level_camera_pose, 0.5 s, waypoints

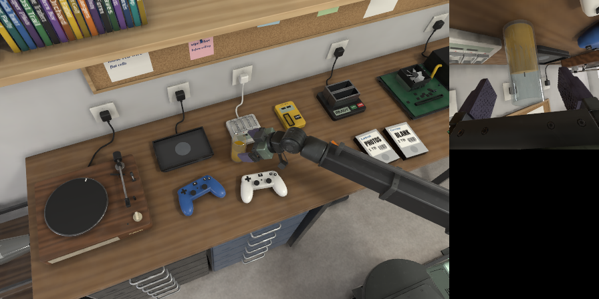R 97 917 575, -71 64 29, -37 0 -93, 94. Base. Camera 1018, 1 85 52, 100 -2 0
R524729394429564529463500407094 B500500500

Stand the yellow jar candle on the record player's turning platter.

R516729397429564529463500407094
